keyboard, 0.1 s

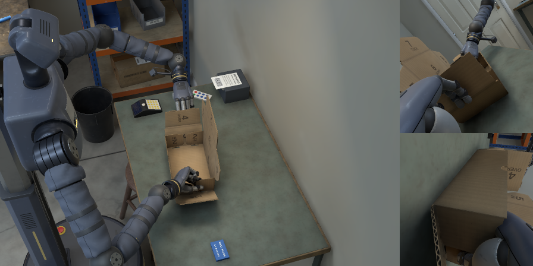R -3 1506 1127, 81 56 15, -17 -1 98, 0, tips 14 39 124, 23 52 124, 7 51 125, -10 43 56, -22 42 51. L -78 1471 1441, 8 89 -46, -15 46 87, 52, tips 15 -13 124, 23 -80 125, 6 -80 125, -10 -40 66, -21 -39 59. Base. Camera 1543, 0 74 68, 100 0 0

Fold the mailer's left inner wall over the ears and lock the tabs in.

L> d2 r11 s15 k1
